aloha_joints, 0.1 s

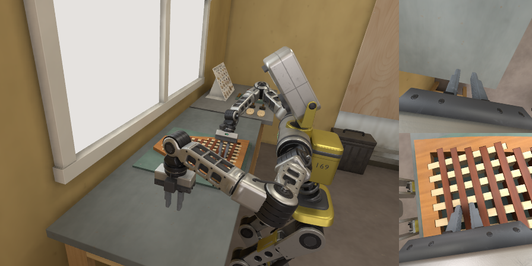R joints 113 51 -121 126 -72 43 -27, 349 -84 37, 0 51 -86, 100 1 1, 19. L joints 133 80 -118 95 -81 103 -75, 383 461 143, 0 0 -100, -100 -1 0, 25. Torso joints 326. Base. Camera 159 1024 670, 25 -87 -42, -95 -31 8
[2.328, 1.395, -2.066, 1.662, -1.422, 1.806, -1.309, 0.23, 1.968, 0.883, -2.112, 2.201, -1.257, 0.749, -0.475, 0.17, 0.326, 0.000, 0.000, 0.000]

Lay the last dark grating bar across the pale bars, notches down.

[2.329, 1.395, -2.066, 1.662, -1.422, 1.807, -1.309, 0.23, 1.966, 0.882, -2.112, 2.201, -1.258, 0.747, -0.474, 0.27, 0.326, 0.000, 0.000, 0.000]
